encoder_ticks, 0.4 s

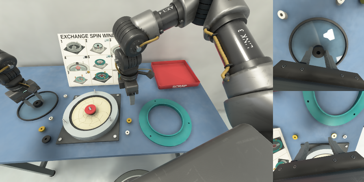R joints 115 20 -112 118 -68 15 -75, 453 -137 103, 0 0 -100, -99 14 0, 65. L joints 101 19 -130 53 -65 30 -16, 670 323 21, 0 0 -100, -60 80 0, 40. Torso joints 652. Base. Camera 123 -31 526, 62 -26 -74, -39 -92 0
3359,2270,777,3390,1279,2219,1196,65,3193,2263,567,2648,1305,2389,1867,40,652,0,0,2048

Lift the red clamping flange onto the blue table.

3348,2093,816,3218,1270,2276,1353,65,3195,2263,567,2649,1304,2389,1867,30,651,0,0,2048
